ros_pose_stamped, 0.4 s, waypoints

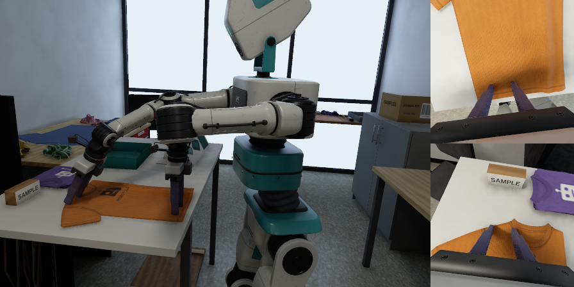R 692 -82 19, 46 -13 -88, -28 -96 -1, 50. L 338 13 14, 0 0 -100, -28 -96 0, 50. Base. Camera 377 981 480, -16 -96 -24, -99 15 4
right_pose: {position: {x: 0.6925, y: -0.0816, z: 0.0189}, orientation: {x: 0.960, y: -0.138, z: 0.243, w: 0.031}}
right_gripper: {position: 0.0501}
left_pose: {position: {x: 0.3376, y: 0.0128, z: 0.0144}, orientation: {x: 0.990, y: -0.141, z: -0.002, w: 0.000}}
left_gripper: {position: 0.0502}
base: {forward: 0.0000, left: 0.0000, turn_left: 0.000}

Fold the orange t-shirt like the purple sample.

right_pose: {position: {x: 0.6908, y: -0.0863, z: 0.0172}, orientation: {x: 0.960, y: -0.137, z: 0.243, w: 0.031}}
right_gripper: {position: 0.0401}
left_pose: {position: {x: 0.3358, y: 0.0079, z: 0.0114}, orientation: {x: 0.990, y: -0.141, z: -0.001, w: 0.000}}
left_gripper: {position: 0.0402}
base: {forward: 0.0001, left: 0.0000, turn_left: 0.000}
